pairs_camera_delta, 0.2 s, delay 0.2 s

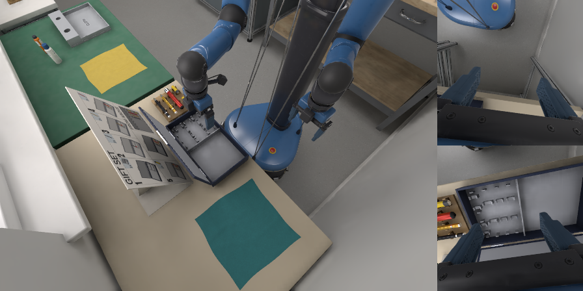R -62 -105 741, 3 45 89, 63 69 -37, 94. L 290 -65 710, 3 45 89, 63 69 -37, 94. Base. Camera 754, -3 -45 -89

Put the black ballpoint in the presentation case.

R: position x=-13 y=-8 z=+6 rotation rx=-0.2 ry=-2.6 rz=-5.1 grip=-40 | L: position x=+0 y=-1 z=+0 | base forward=+0 left=+0 turn_left=+0.0
